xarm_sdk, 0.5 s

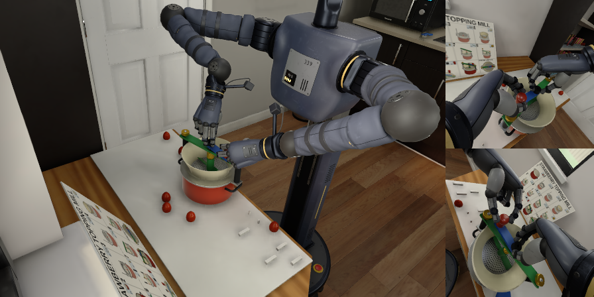R 401 -68 214, 0 0 -100, 79 61 0, 16, tips 15 29 124, 24 60 125, 6 60 125, -10 43 56, -22 42 51. L 392 8 224, -18 -78 -60, -98 22 0, 20, tips 15 -28 125, 24 -61 126, 6 -64 125, -10 -43 56, -22 -41 52. Camera 925 634 827, -51 -63 -59, -80 59 6
right.set_servo_cartesian([401.3, -68.2, 214.2, 180.0, -0.3, 127.4])
right.set_gripper_position(143)
right.move_thumb(15.2, 29.3, 124.0)
right.move_index(24.1, 60.4, 125.3)
right.move_middle(5.8, 60.4, 125.0)
right.move_ring(-9.9, 43.2, 55.9)
right.move_little(-21.9, 41.6, 50.9)
left.set_servo_cartesian([391.8, 8.2, 224.3, 179.7, -52.9, -102.5])
left.set_gripper_position(174)
left.move_thumb(14.7, -27.7, 124.6)
left.move_index(24.0, -60.9, 125.8)
left.move_middle(6.2, -64.0, 125.3)
left.move_ring(-9.9, -42.9, 56.5)
left.move_little(-21.8, -41.2, 51.6)

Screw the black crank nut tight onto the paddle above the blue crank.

right.set_servo_cartesian([402.0, -68.7, 213.0, 180.1, -0.3, 74.0])
right.set_gripper_position(12)
right.move_thumb(17.6, 43.0, 120.1)
right.move_index(22.6, 53.5, 123.2)
right.move_middle(6.3, 54.6, 123.0)
right.move_ring(-10.2, 42.7, 55.6)
right.move_little(-21.4, 41.4, 51.0)
left.set_servo_cartesian([392.1, 8.8, 223.9, 179.7, -52.9, -102.6])
left.set_gripper_position(46)
left.move_thumb(14.8, -37.6, 122.5)
left.move_index(22.9, -55.0, 124.0)
left.move_middle(5.9, -60.1, 124.4)
left.move_ring(-9.9, -42.7, 56.6)
left.move_little(-21.2, -41.5, 52.3)
